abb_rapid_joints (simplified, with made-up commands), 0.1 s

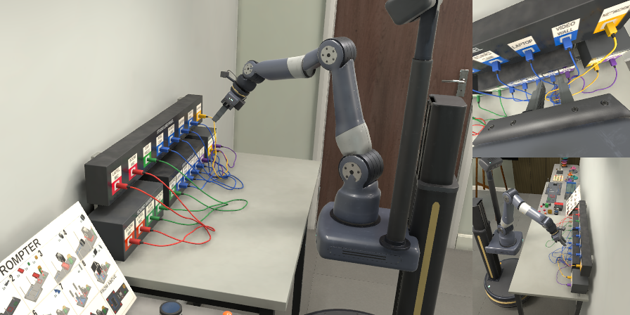R joints 27 25 78 24 46 -39, 593 -200 238, 60 1 -80, 1 -100 -1, 27. Torso joints 422. Base. Camera 92 1609 758, 21 -92 -34, -97 -24 3
MoveAbsJ [27.1,24.8,78.0,23.5,46.0,-39.4], v10, fine, tool0;
g_MoveTo 27.3;
Set_torso [421.9];
Set_base [0.0,0.0,0.0];

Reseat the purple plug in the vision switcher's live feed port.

MoveAbsJ [28.6,30.5,73.0,23.2,47.2,-40.7], v300, fine, tool0;
Set_base [0.1,0.0,0.0];
